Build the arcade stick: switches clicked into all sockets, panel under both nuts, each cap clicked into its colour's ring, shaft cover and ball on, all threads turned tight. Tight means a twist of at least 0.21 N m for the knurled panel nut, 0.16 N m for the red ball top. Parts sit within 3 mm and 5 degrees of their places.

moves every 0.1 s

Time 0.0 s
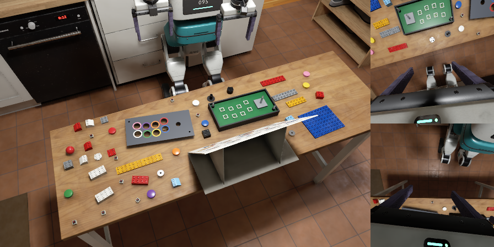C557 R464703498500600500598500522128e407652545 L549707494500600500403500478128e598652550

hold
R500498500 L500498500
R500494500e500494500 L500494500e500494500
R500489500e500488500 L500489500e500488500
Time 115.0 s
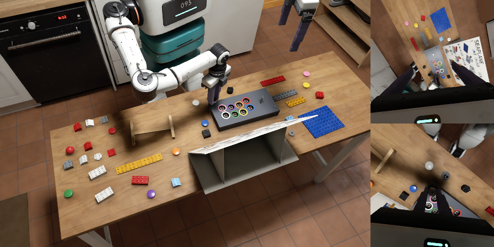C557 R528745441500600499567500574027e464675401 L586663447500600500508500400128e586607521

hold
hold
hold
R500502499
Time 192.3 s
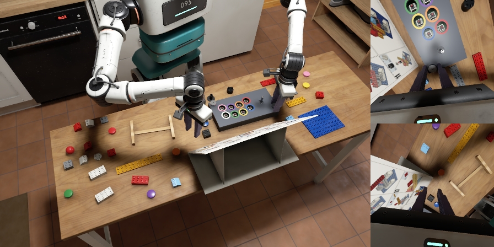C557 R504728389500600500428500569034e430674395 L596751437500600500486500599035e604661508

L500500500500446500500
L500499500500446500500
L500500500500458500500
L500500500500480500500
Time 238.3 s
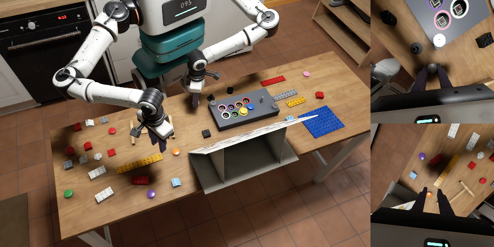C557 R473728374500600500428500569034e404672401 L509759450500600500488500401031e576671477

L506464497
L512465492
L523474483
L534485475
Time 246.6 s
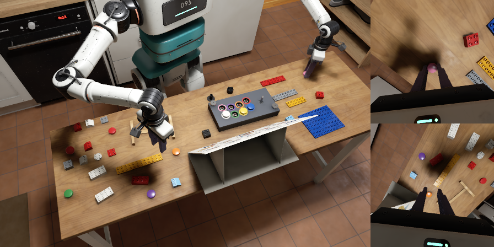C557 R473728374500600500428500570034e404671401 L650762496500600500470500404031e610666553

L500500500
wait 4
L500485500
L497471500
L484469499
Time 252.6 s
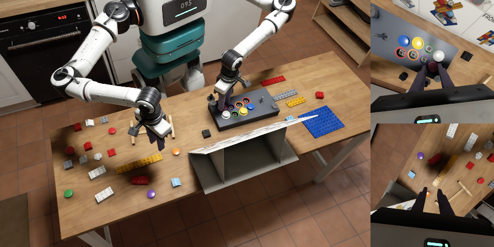C557 R470727376501600501427500568034e400671403 L540747437500600499439499420037e592664490

R462508527506489495500 L523466519
R456515531508487494500 L532467528501500500500
R454518533509486494500 L536469531
R454520533509485495500 L537470533
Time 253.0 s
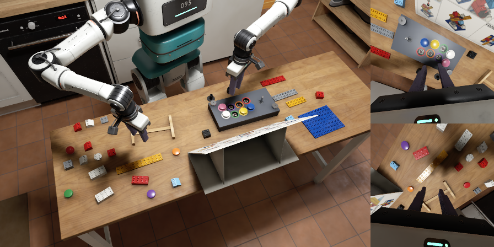C557 R451732389508599512415500553043e380666416 L552732448500600499439499420037e602656505

R454520533509485495500 L537470533e519484547
R454520532510485496500 L538470533e515485548
R454520532510485497500 L538470533e512489550
R457522531510485497500 L537472532e507492546
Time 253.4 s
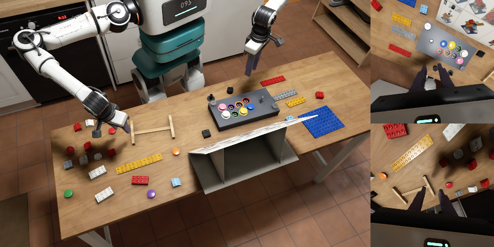C557 R431741403509595528405500532043e369655430 L569719462500600499439499420037e609650527

R460523529510485498500 L534474530
R468522522508488499500 L528478524
R480520513505492499500 L521485518
R490515506503495500500 L513491511
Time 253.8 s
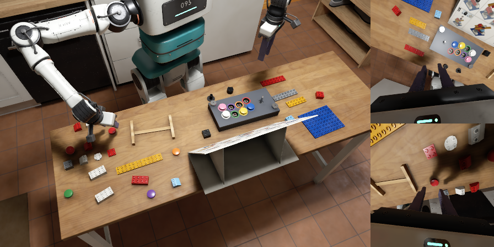C557 R417751413506591541401500515043e368653433 L581709473499600499439499420037e610649543

L506496504
hold
hold
R500500500
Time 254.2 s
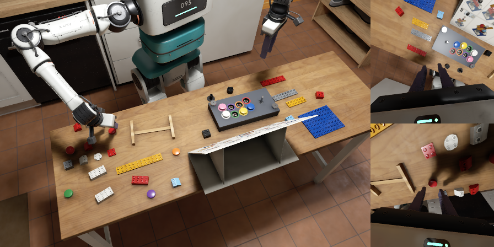C557 R416753413505591542401500513043e368654432 L582708475500600500439500420037e610649544

R500504499
R500511498
R500516498
R501516500
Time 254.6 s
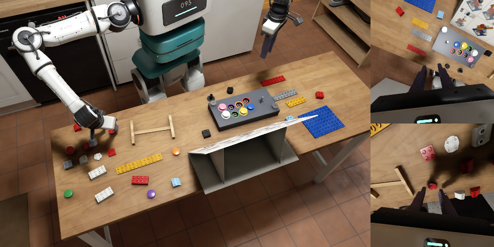C557 R416757413505591542401500513043e369655430 L582708475500600500439500420037e610649544

R500512500
R500508500
R500505500
hold
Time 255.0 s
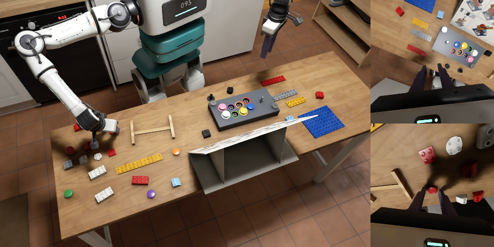C557 R416761413505591542401500513043e370657429 L582708474500600500439500420037e610649544

hold
R500500500500500500460
R500500500500500500460
R500500500500500500460
hold
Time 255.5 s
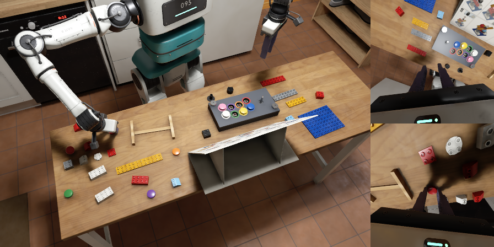C557 R416761413505591542401500513031e370657429 L582708474500600500439500420037e610649544

R500500500500500500469
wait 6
R500485500
R503472500
R515470503
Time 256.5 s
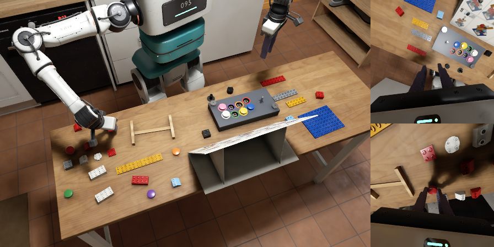C557 R417755413505591542401500513031e369655431 L582708474500600500439500420037e610649544

R530475507
R544481510501501500500
R553485512
R557487513501501499500
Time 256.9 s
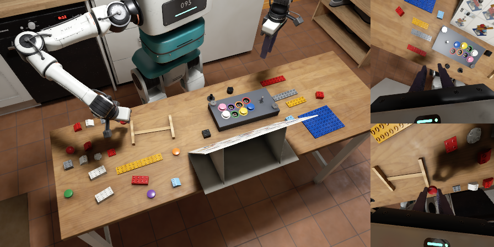C557 R435746417505591542401499514031e371659426 L582708475500600500439500420037e610649544

R557490513500502499500
R557492513500503499500e528523471
R558493513500503500500
R558494512500502500500
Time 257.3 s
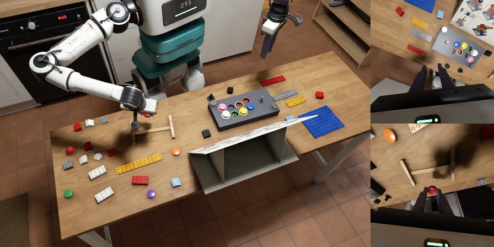C557 R460742423506591541401499517031e384670413 L582708475500600500439500420037e610649544

R558496513500502499500
R558498513500503499500
R558499513500503499500
R558499513500503499500
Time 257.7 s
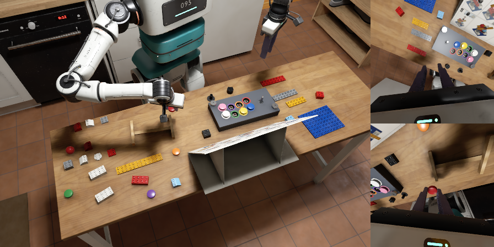C557 R486740429508591542402499520031e406680402 L582708474500600500439500420037e610649544

R558499513
R558500513500502499500
R558501513500503499500
R558500512499503499500
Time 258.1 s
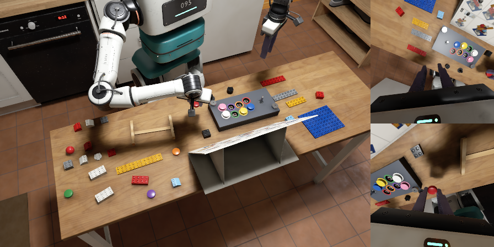C557 R512740435509590542403499523031e431685398 L582708474500600500439500420037e610649544

R558500512499503499500
R558500512
R558501513500502499500
R558501512500503499500
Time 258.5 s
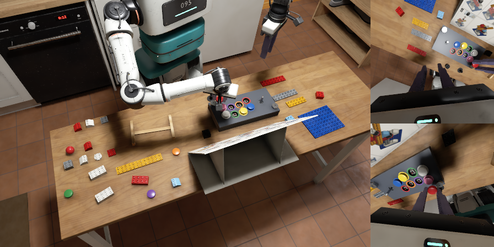C557 R538740441510590541403499526031e457686402 L582708474500600500439500420037e610649544

R557502511499503499500
R554504511499502499500
R548507510
R535511506499502499500
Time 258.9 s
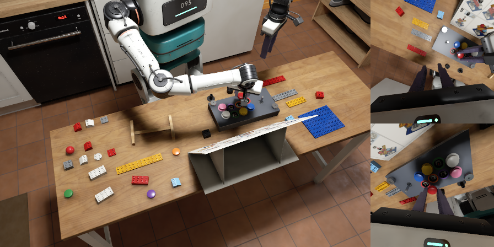C557 R561742446511591541404498528031e479684413 L582708475500600500439500420037e610649544

R521512502
R509509500
R502504499500500499500
R500501499
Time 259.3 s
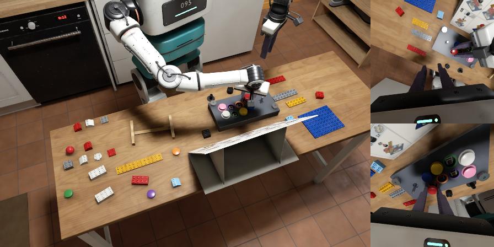C557 R567745447512591540405500530031e484684417 L582708474500600500439500420037e610649544

hold
hold
R500504500
R499508501
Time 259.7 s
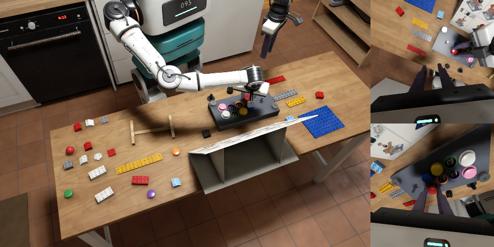C557 R567747447512591540405500530031e484685417 L582708474500600500439500420037e610649544

R499509501
R500508500
R500508500
R500507500
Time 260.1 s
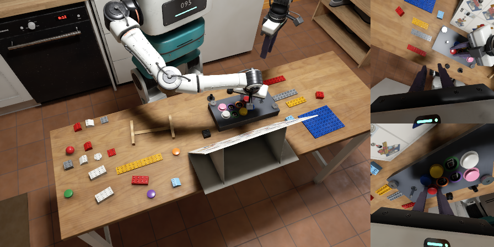C557 R567750448512591540405500530031e483687417 L582708475500600500439500420037e610649544

R500506499
R500507499
R500509499
R500510499
hold
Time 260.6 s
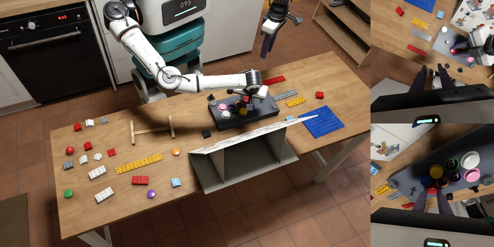C557 R567751448513590541404500530031e483687418 L582708475500600500439500420037e610649544

R500509499
R500506499
R500503499
R500501499
R500499499
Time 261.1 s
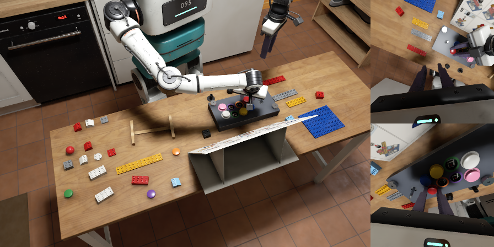C557 R567751448512591540405500530031e483687417 L582708475500600500440500420037e610649544

R500498499
hold
hold
R500498499500500500510
R500498499500500500506
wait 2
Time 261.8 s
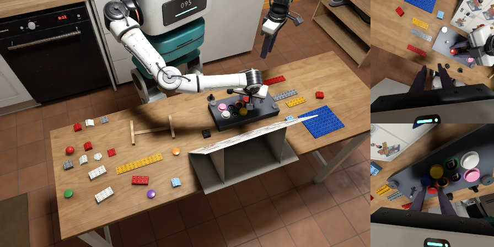C557 R567750447512591540405500530037e483687417 L582708474500600500439500420037e610649544

R499493500
R498481499
R489475493500500500506
R475477486499501500500
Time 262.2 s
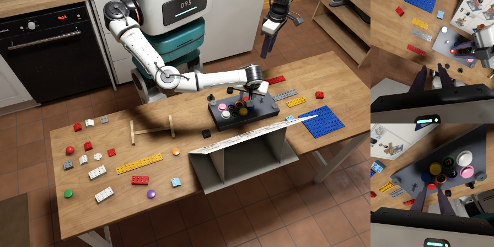C557 R565743446513591540405500530037e481684414 L582708475500600500439500420037e610649544

R462483478
R453491473499501501500
R449497471498502502500
R448501471498502502500
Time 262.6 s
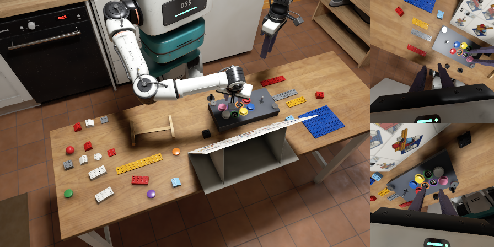C557 R545738435513592536405501533043e462683403 L582708474500600500439500420037e610649544

R447503471498502502500
R447504470497502502500
R448504470497503502500
R448505470497503503500
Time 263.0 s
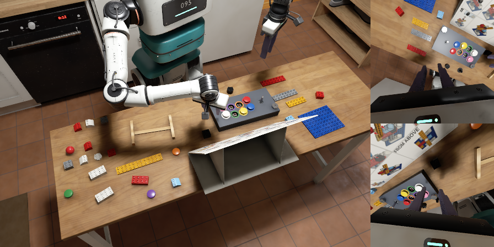C557 R522739421513594531407501537043e439682397 L582708474500600500439500420037e610649544

R448504470497503503500
R448504471497503502500
R448504471496503502500
R448504470496503503500
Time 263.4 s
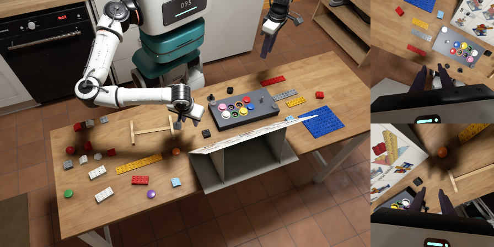C557 R499741408512596525409501541043e416679398 L582708474500600500439500420037e610649544

R449503470497503503500
R449503470497503502500
R448504470496503502500
R448504471496503503500
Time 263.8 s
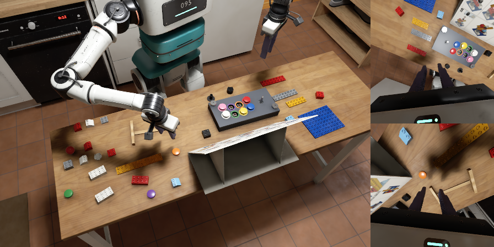C557 R476743395511597520411501546043e398674405 L582708474500600500439500420037e610649544

R449503470497503503500
R449503470497503502500
R449504470496503502500
R448504470496503503500
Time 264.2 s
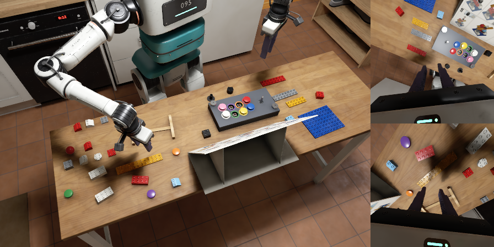C557 R453744381509599514413500550043e385669412 L582708474500600500439500420037e610649544

R448503470496503503500
R449503470496503503500
R449504470496503503500
R449503470496503502500
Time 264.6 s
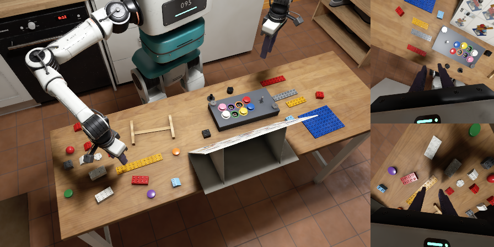C557 R430746368505599509416500554043e379665418 L582708475500600500439500420037e610649544

R448503470496503502500
R448503471497503503500
R449504470497503503500
R449505470497503503500
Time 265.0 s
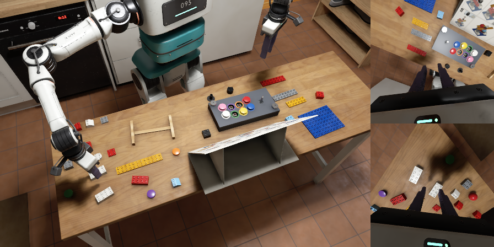C557 R407747355503600504418500558043e377664420 L582708475500600500439500420037e610649544

R451507471497502502500
R455509473497502502500
R464511478e511505491
R476512486
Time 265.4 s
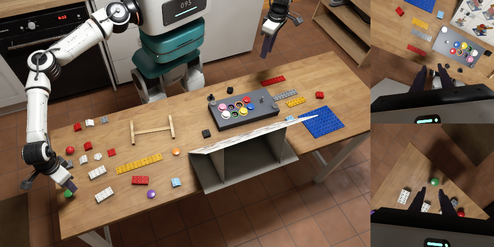C557 R388751343501600501420500560043e381667416 L582708474500600500439500420037e610649544

R487510491
R495506497499500501500
hold
hold
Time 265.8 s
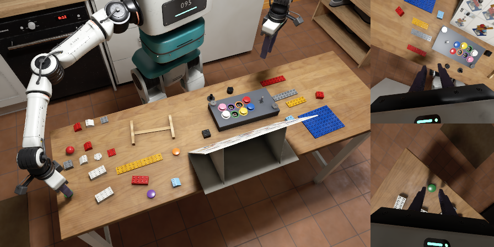C557 R384753341500600500420500560043e383669414 L582708474500600500439500420037e610649544

hold
R501508499
R502515498
R502516499
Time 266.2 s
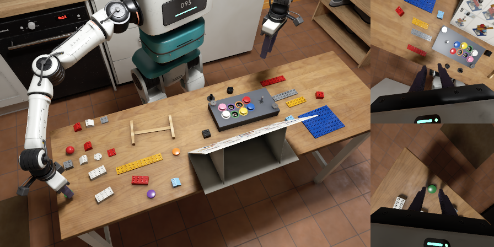C557 R385757341500600500420500560043e384670413 L582708475500600500439500420037e610649544

R500514500
R500510500
R500506500
R500503500
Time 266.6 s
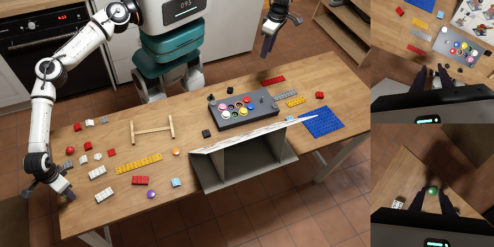C557 R385761341500600500420500560043e385672412 L582708474500600500439500420037e610649544

hold
hold
R500500500500500500460
R499500500500500500460
R499500500500500500460
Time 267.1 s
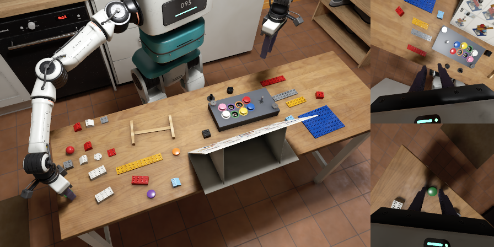C557 R385762341500600500420500560041e386672412 L582708474500600500439500420037e610649544

R500500500
R501500500500500500469
hold
hold
hold
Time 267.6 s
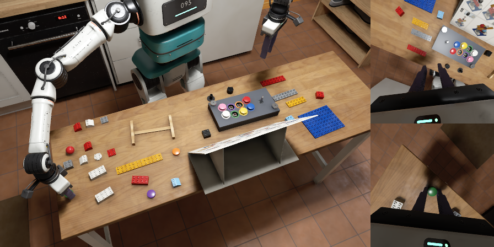C557 R385762341500600500420500560031e386672412 L582708474500600500439500420037e610649544

R500485500
R502472501
R515472508500501500500
R531479516
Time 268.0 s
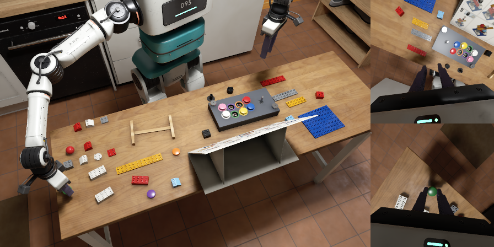C557 R388753342500600500420500561031e382668415 L582708475500600500439500420037e610649544

R543486522
R550491526
R554495528501501500500
R555497529501502500500
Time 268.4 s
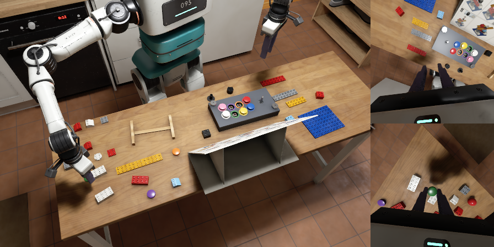C557 R409748353499600499421500561031e377664419 L582708475500600500439500420037e610649544

R555498529501502499500
R555498528501502499500
R555498528501502499500
R555498528
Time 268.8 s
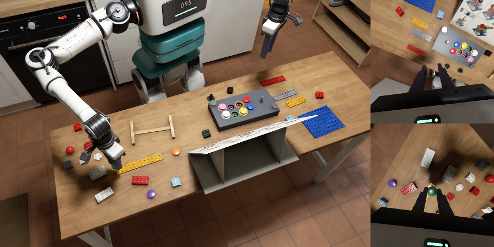C557 R433747366499600500423500564031e380666417 L582708475500600500439500420037e610649544

R555498527500502499500
R555498527500502500500e522509482
R555498528501502500500e528508479
R555497528501502500500e532511479
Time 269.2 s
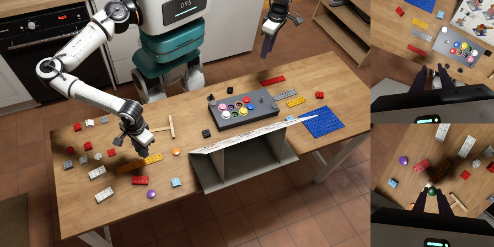C557 R458746378500600500425500566031e390670409 L582708474500600500439500420037e610649544

R554498528501502500500
R554498528500502499500
R554497528500502499500
R554497527
